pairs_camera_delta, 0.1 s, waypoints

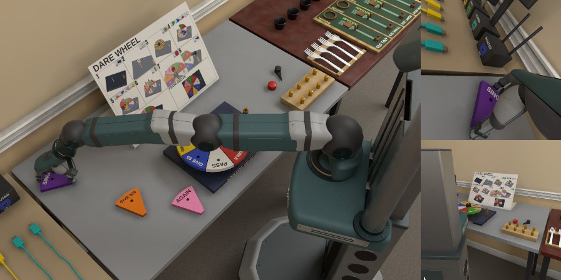R -468 120 1449, 4 60 80, -100 0 5, 62, tips 15 -5 125, 16 99 126, 7 44 65. Base. Camera 1224, -1 -62 -78

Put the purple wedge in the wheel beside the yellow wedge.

position x=+0 y=-5 z=-6 rotation rx=-2.5 ry=+2.5 rz=+3.1 grip=-15 thumb thumb_x=+0 thumb_y=+16 thumb_z=+3 index index_x=+0 index_y=-16 index_z=+3 middle middle_x=+0 middle_y=+1 middle_z=-2 | base forward=+0 left=+0 turn_left=+0.0
